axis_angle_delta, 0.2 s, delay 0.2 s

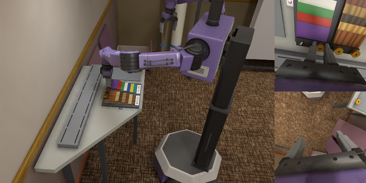R 383 -291 258, 0 0 -100, 62 79 0, 94. L 554 237 62, 0 0 -100, -40 92 0, 24. Base. Camera -114 1199 935, 34 -70 -63, -89 -45 2

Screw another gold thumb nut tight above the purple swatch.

right position: 0.0 0.0 0.0
left position: 0.0 0.0 0.0; rotation: 0.00 0.00 -1.00 61.8; gripper: 1.4
base: 0.0 0.0 0.0
